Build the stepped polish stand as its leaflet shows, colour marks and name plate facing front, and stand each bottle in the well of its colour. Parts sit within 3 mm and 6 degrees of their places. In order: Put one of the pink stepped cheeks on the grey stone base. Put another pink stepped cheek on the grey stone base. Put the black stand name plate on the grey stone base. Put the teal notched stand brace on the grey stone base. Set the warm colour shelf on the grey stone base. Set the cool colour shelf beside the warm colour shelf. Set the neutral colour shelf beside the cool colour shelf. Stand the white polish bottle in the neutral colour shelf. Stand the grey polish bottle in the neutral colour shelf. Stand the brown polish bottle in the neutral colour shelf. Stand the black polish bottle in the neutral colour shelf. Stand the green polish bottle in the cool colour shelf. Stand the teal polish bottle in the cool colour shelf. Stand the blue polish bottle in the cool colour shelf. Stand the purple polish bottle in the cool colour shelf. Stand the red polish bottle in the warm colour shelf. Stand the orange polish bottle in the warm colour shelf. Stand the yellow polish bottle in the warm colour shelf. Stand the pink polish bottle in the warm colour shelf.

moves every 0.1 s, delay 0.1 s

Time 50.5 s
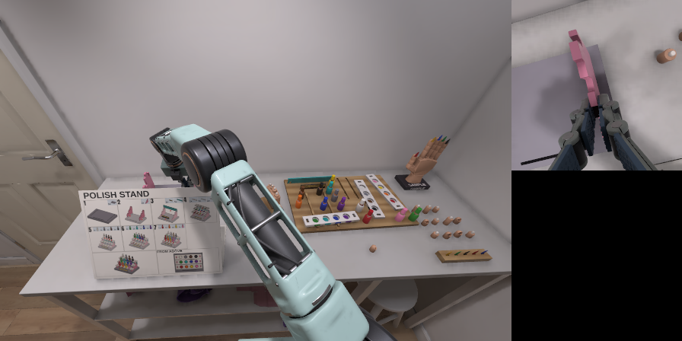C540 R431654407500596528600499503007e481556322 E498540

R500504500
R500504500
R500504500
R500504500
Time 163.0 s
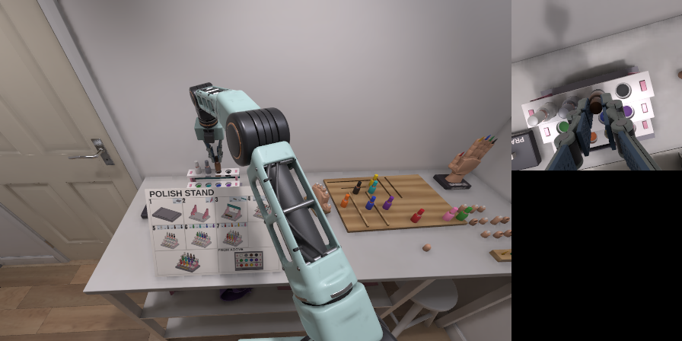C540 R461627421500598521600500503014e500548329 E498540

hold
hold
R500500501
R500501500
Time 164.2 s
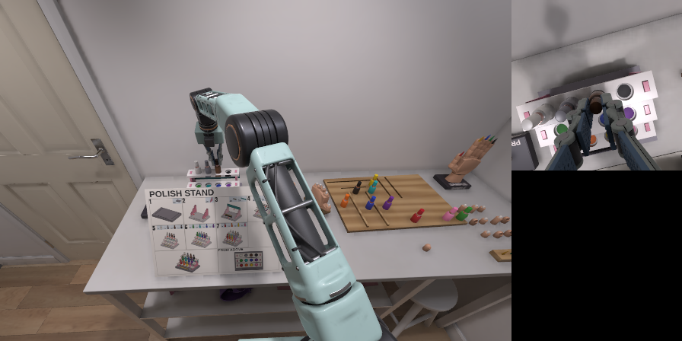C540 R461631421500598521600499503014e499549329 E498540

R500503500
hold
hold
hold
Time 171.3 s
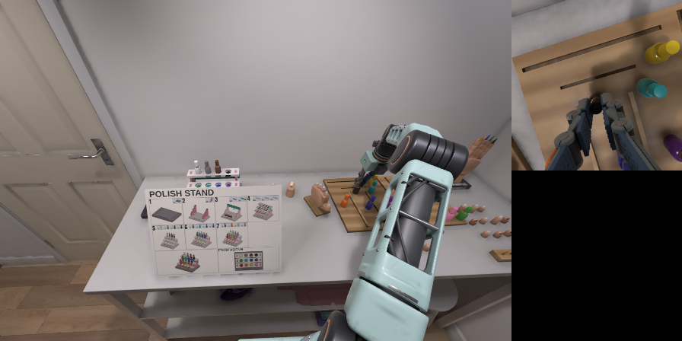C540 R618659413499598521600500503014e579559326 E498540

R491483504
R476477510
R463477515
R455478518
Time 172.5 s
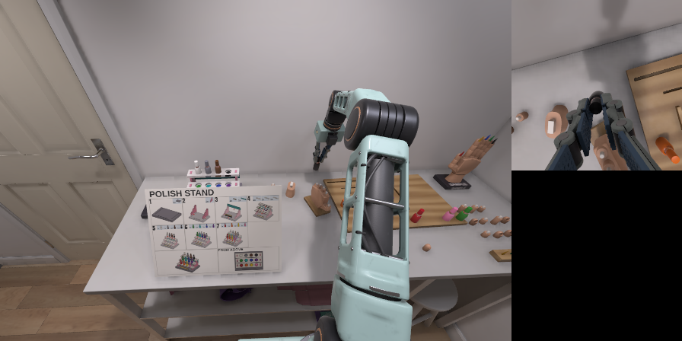C540 R568634430500598521600500503014e553545331 E498540

R448482506499500500500
R448484504
R447485503
R446486501
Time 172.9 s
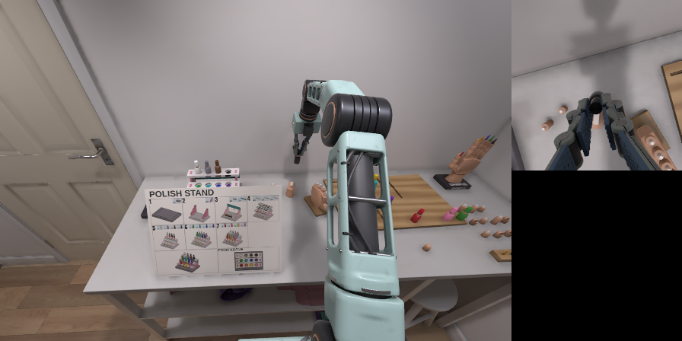C540 R546627432500598520600500503014e542543331 E498540

R446487499
R446491497
R445493496
R445497494
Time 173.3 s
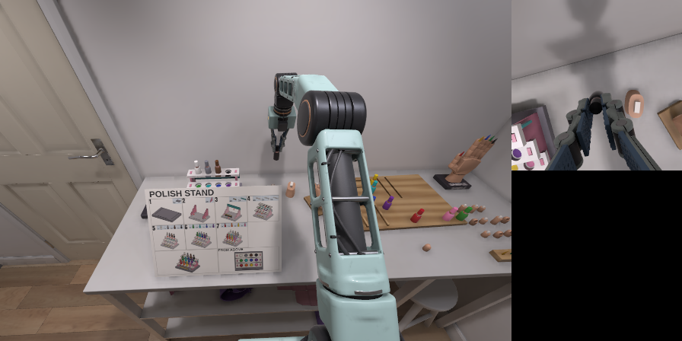C540 R522622432500598521600500503014e530541331 E498540

R446499492
R446502490
R446504488
R447506487e479502497
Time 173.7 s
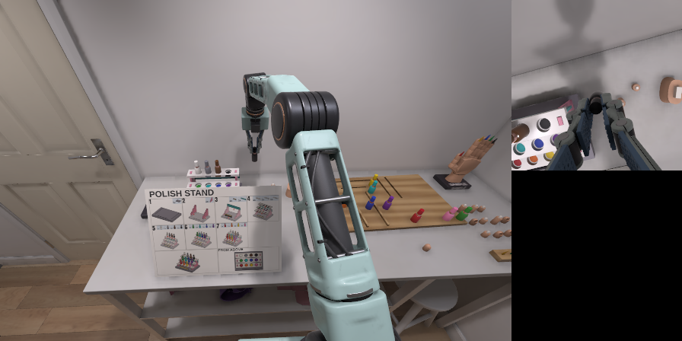C540 R498622429500598521600500503014e519540330 E498540

R448507486
R454507486
R461508487
R475509492
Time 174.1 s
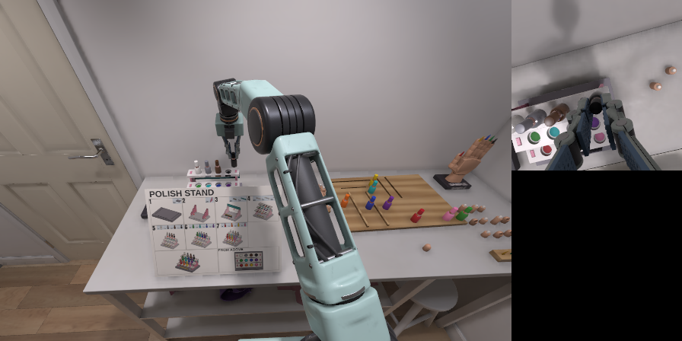C540 R476625423500598521600500503014e509541328 E498540

R489510496
R497507499
hold
hold
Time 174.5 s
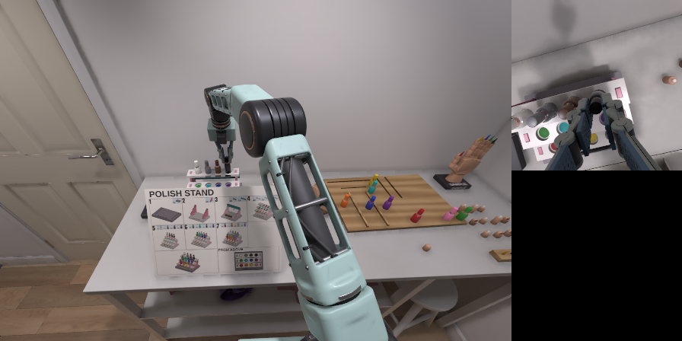C540 R471628421499598521600500503014e506542328 E498540

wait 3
R500501500
R501502500
R501504500
R500504500
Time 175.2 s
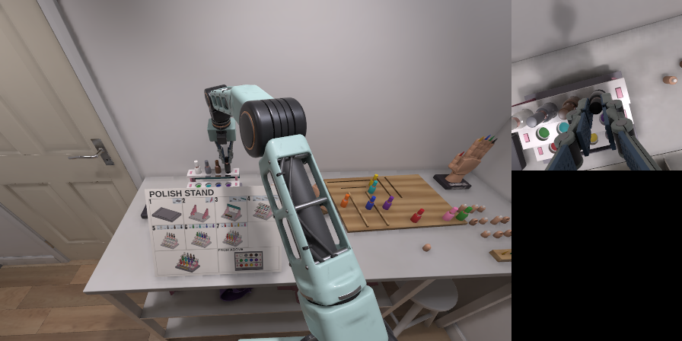C540 R472628422499598521600500503014e506543328 E498540

R500504500
R500504500
R500504500
R500503500
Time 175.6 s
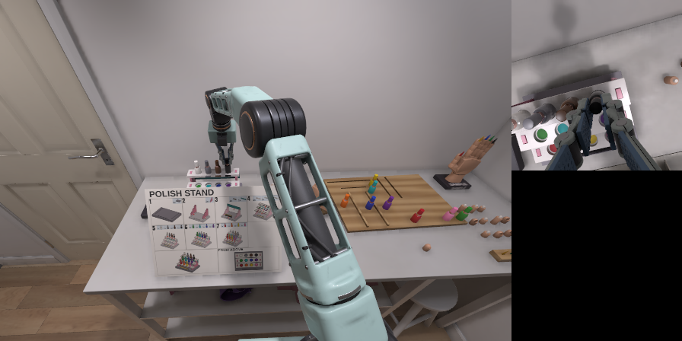C540 R472630422499598521600500503014e506543328 E498540

R500503500
R500503500
R500503500
hold
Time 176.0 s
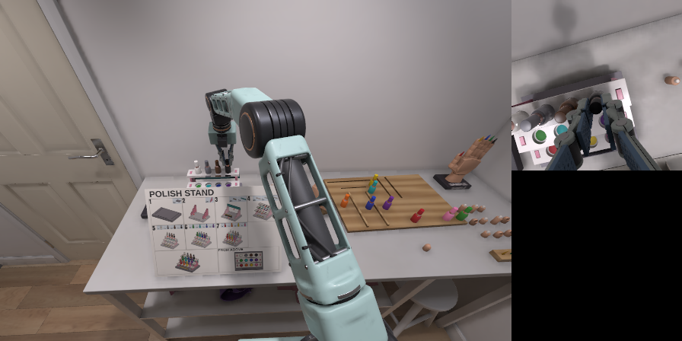C540 R472632422499598521600500503014e506543328 E498540

hold
hold
R500500500500500500510
hold
hold
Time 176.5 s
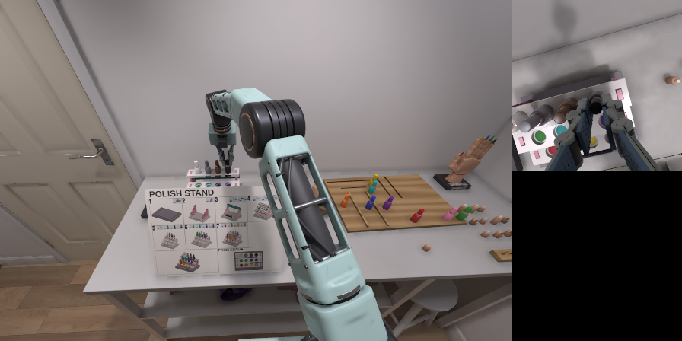C540 R472632422499598521600500503016e506543328 E498540

hold
hold
hold
R500490500
R501481499
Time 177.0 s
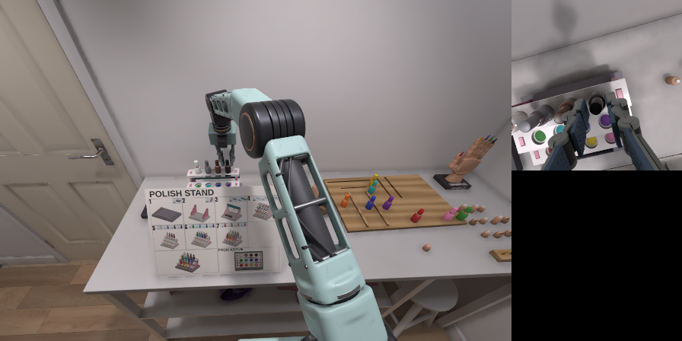C540 R472632422499598521600500503024e506543328 E498540

R508479498
R517483497500501500500
R532491495501503500500
R545498492502504500506
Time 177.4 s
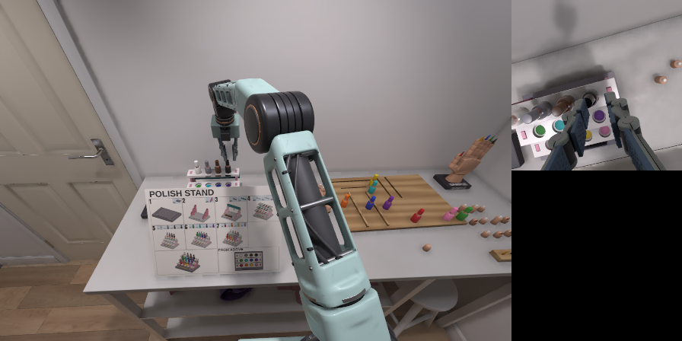C540 R477624420499598521600500502024e508539326 E498540

R552503491502505500500
R553504491502506500500
R553505491502507499500
R554504490502508499500
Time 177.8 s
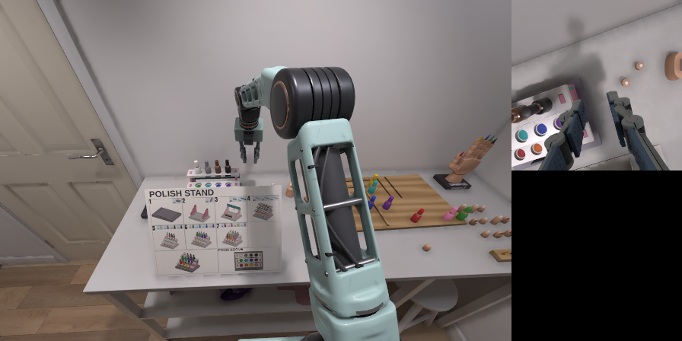C540 R499625416501597525600500494030e518529319 E498540

R553504490502507500500
R553505491502507500500
R553505491502507499500
R553505491503507499500
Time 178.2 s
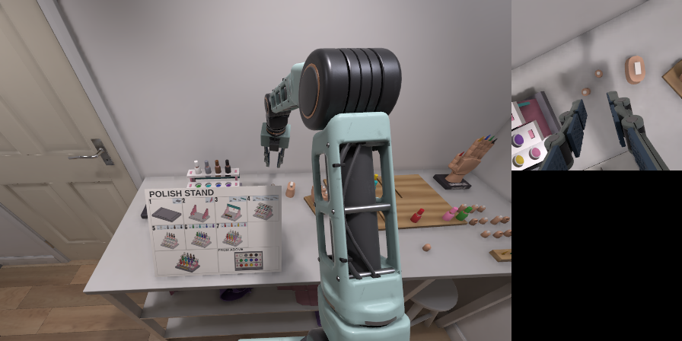C540 R522627412504596528598501483030e526523314 E498540

R552505491503508499500
R553505491502508499500
R553504491502507499500
R553504490502507499500
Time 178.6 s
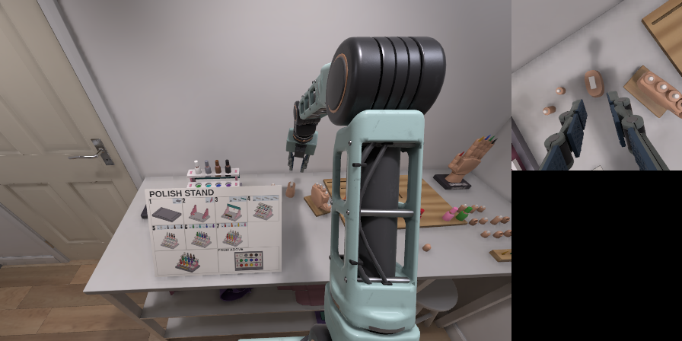C540 R546629407509595531596500472030e533520310 E498540

R553505490502507498500
R554505491503507498500
R553505492503507499500
R554505491503508499500
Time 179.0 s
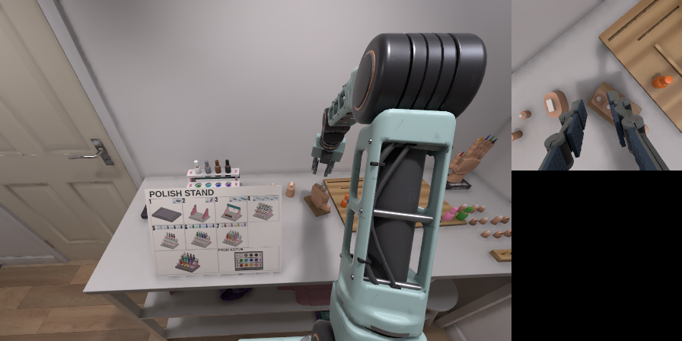C540 R569631403514593534592500462030e540519307 E498540

R553506491502508499500
R553505491502507498500
R553505490502507498500
R553506490503508498500
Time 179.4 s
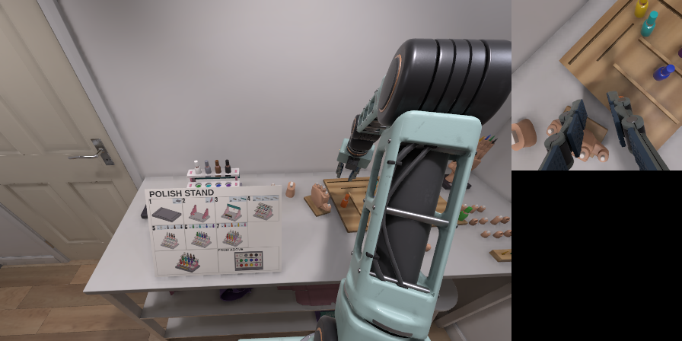C540 R592633398519592535588500452030e548520307 E498540

R554506491503508498500
R553506491502507499500
R553506491502507499500
R554506490503507498500
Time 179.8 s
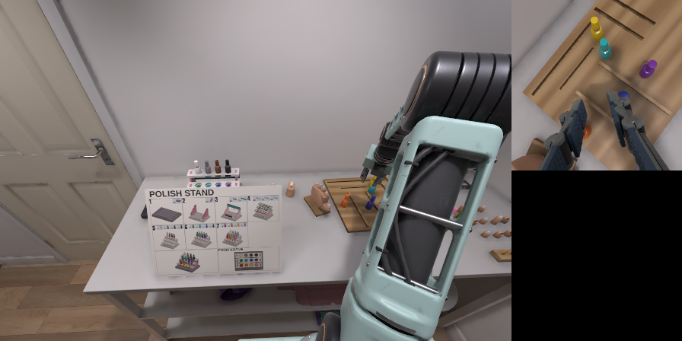C540 R616636394525590536582500442030e557523308 E498540

R553506491503507497500
R553506491502508497500
R554506490502508498500
R554506490502507498500
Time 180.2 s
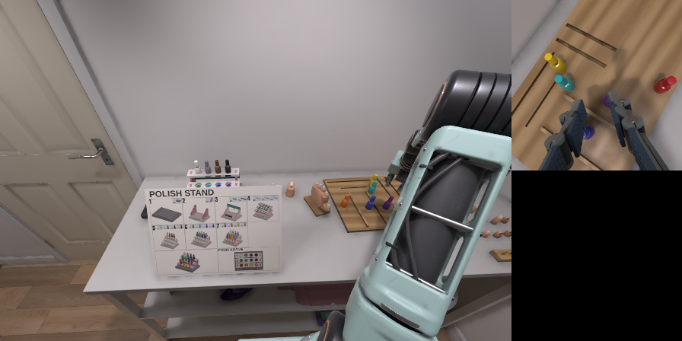C540 R639639389532588535575500433030e567528309 E498540

R554506490502507498500
R553506491503507498500
R553506491503508497500
R553506490502508497500
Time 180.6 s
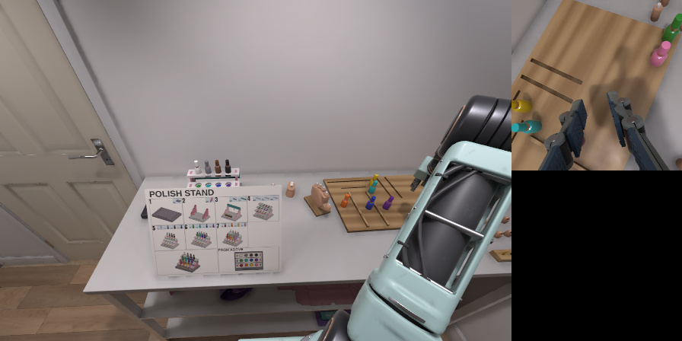C540 R662641384537586534567500426030e579536309 E498540

R553506490502507497500
R554506490502507497500
R554506490502507497500
R553506490502507498500
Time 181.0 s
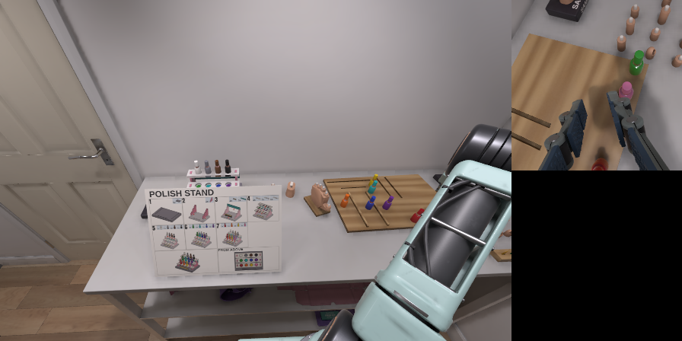C540 R686644380544584532559500419030e589547310 E498540

R550506490502506498500
R546506491501504498500
R532507494501502498500
R518508497
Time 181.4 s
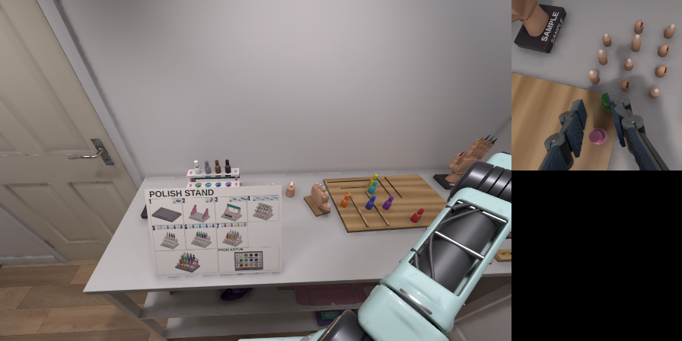C540 R706647375548583530553500415030e600565309 E498540

R508504500
hold
hold
hold
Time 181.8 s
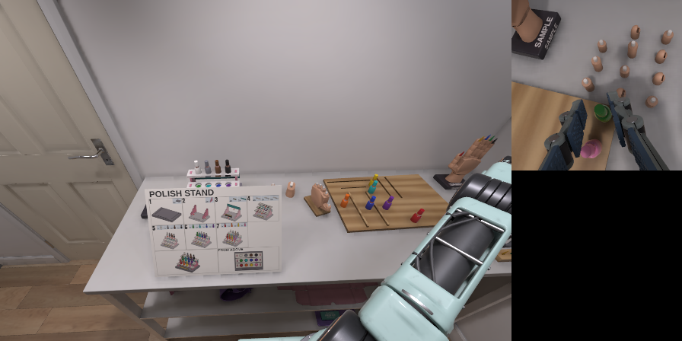C540 R709649375549582530553500415030e603571309 E498540

hold
R499505499
R498510498
R499516499
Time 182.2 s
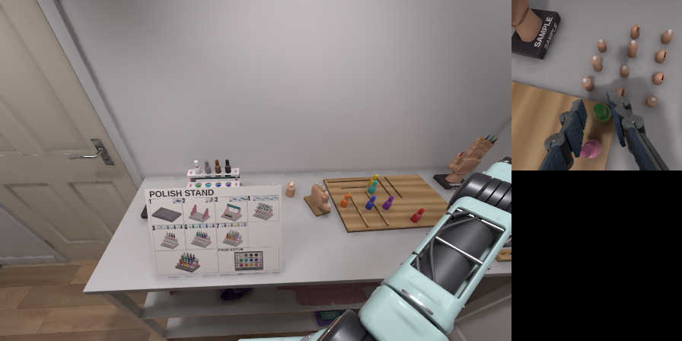C540 R709650375549582530553500415030e603571309 E498540

R500517500
R500515500
R500511500500500500479
R500506500
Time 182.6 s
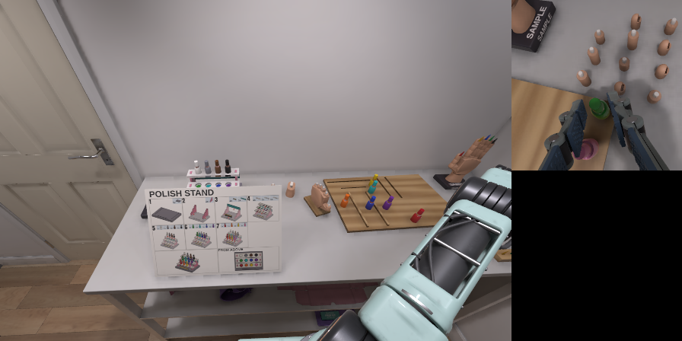C540 R709657375549582530553500415030e603573309 E498540

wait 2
R500500500
hold
R500500500500500500494
hold
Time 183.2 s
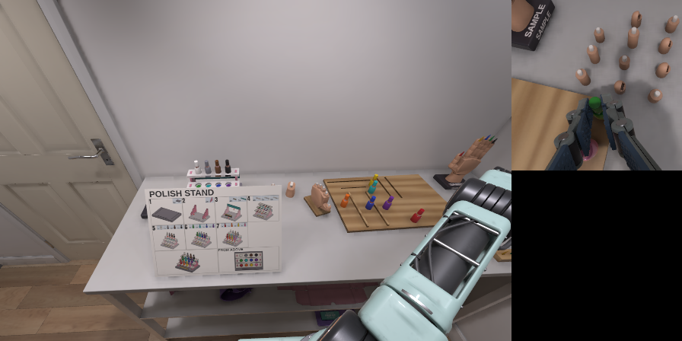C540 R709658375549582530553500415014e603574309 E498540

hold
R499489500
R498478500
R493465501
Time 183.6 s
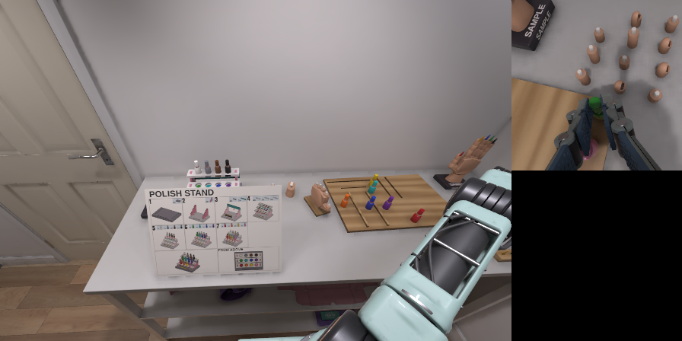C540 R708656375549582530553500415014e603573309 E498540

R486460501
R477458503
R469462504499499500500
R462468505
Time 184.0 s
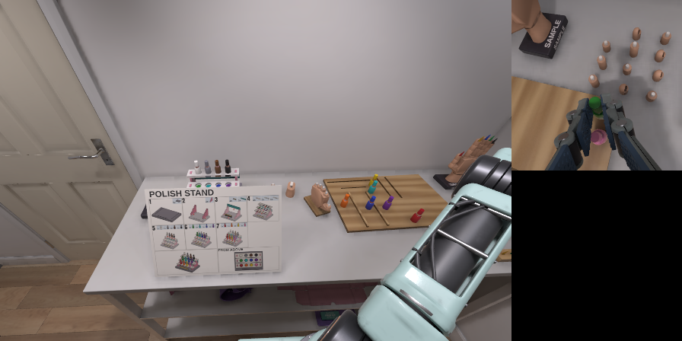C540 R703640375549581531553500415014e597558308 E498540

R455473505499499501500
R450478506500498501500
R448483506
R447488506499498501500
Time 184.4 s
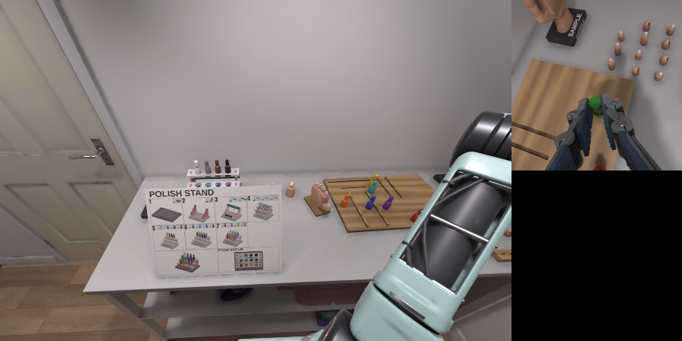C540 R684627378549581532554500416014e583539308 E498540

R444491506
R445493506499499500500
R445495506499498500500
R445496506
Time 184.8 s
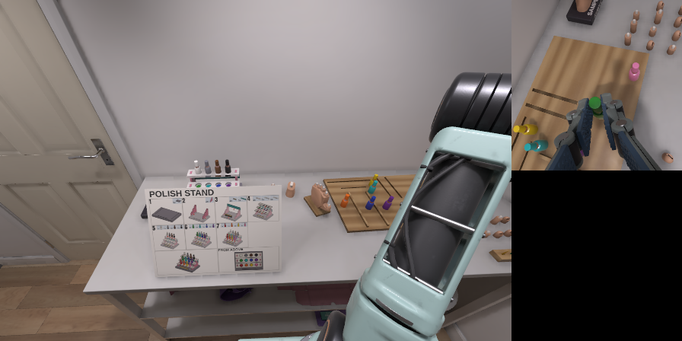C540 R660623381548581532556500417014e566526307 E498540

R446497506499498501500
R444497506
R446496506500499500500
R446496506500498500500
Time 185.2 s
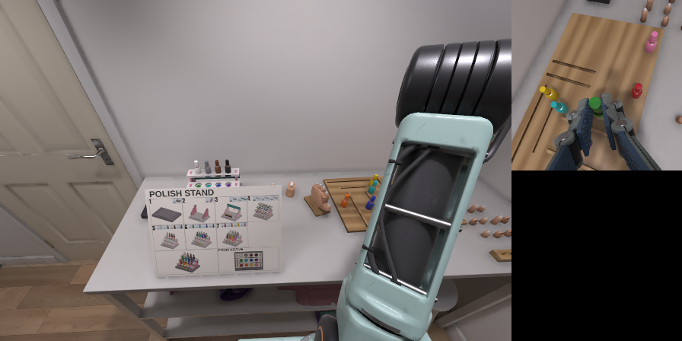C540 R636621383547582533558500419014e550519306 E498540

R445497506
R445497506499499500500e469492492
R444497506499499500500e470493491
R445497505499498500500e469495491
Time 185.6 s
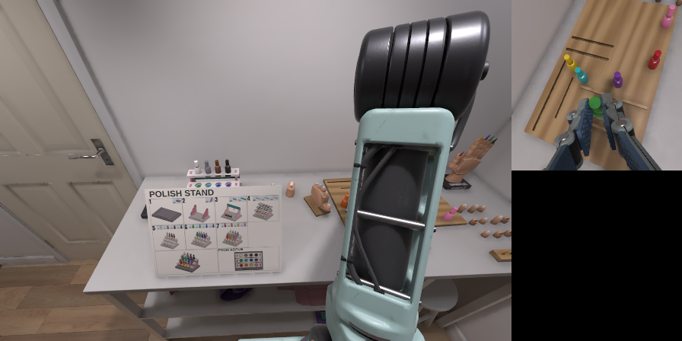C540 R612620387546582535560500420014e535515303 E498540

R445496506
R445497506500499500500
R445498506500498500500
R445498506
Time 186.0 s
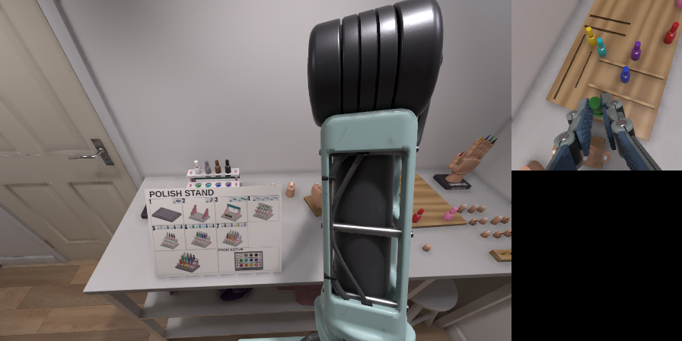C540 R588618389546582535562500421014e522514299 E498540

R446497506500498501500
R445498506
R444499506500498500500
R444500506
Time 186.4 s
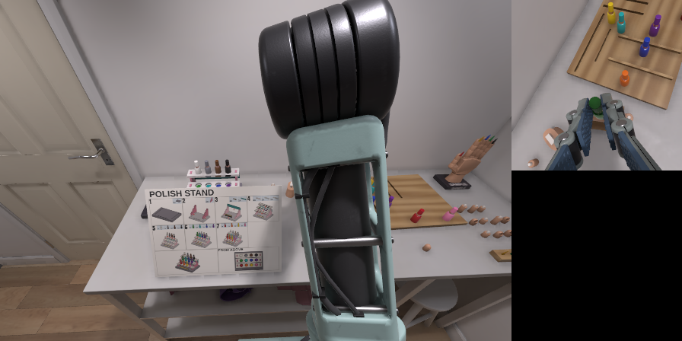C540 R564617392544582537564500423014e511514295 E498540

R445501506499498500500
R445501505
R445502506500498500500
R445503506
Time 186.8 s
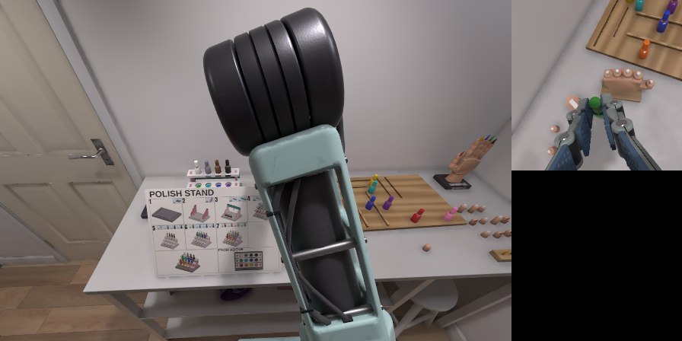C540 R540617395544582537566499424014e501516293 E498540

R446504506500498501500
R446504506
R446505505500498500500
R445506505
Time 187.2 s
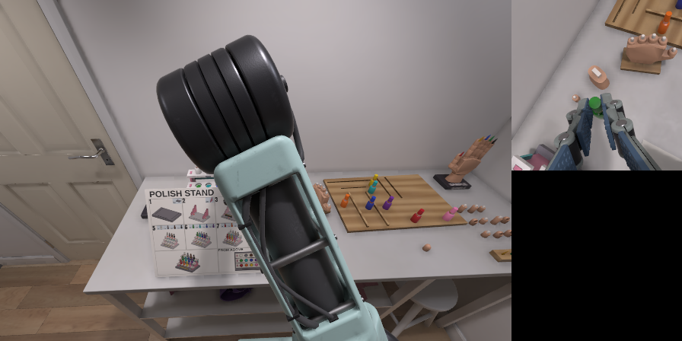C540 R516618399542582538567500426014e492521294 E498540

R445506506500498500500
R446507506
R446509506500498501500
R445511506
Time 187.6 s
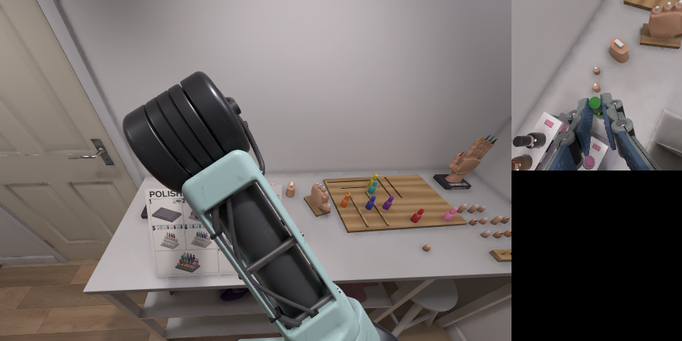C540 R492621401542582539569499428014e482528296 E498540

R446512506501498501500
R448512506501498500500
R447513506500498500500
R447514506
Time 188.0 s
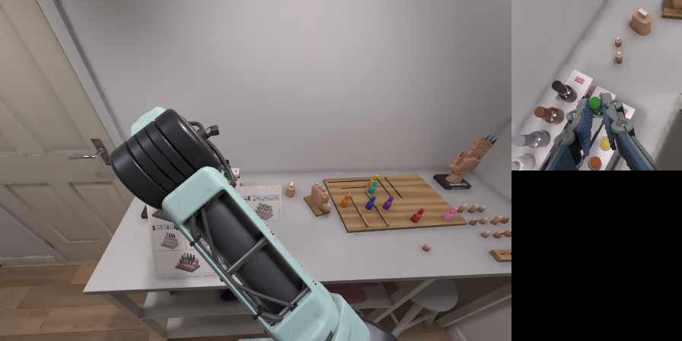C540 R468626404541582541571500429014e472540300 E498540

R449514506500499501500
R453513506
R460513505
R474513503
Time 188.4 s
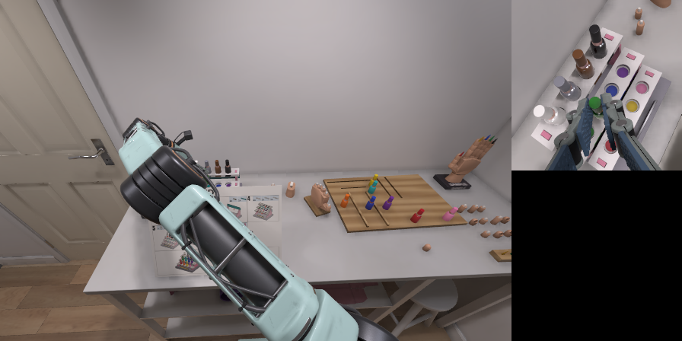C540 R445632407540582540572499430014e465557307 E498540

R487512502501499501500
R496506501
R499502500500499500500
hold
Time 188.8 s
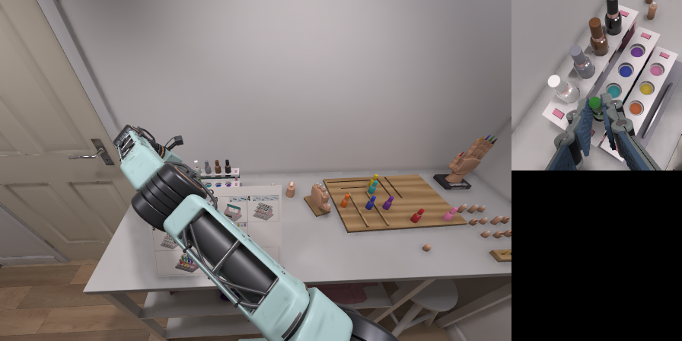C540 R438637408540582541572500431014e463566310 E498540

R500500500
hold
R499499501
R498500501
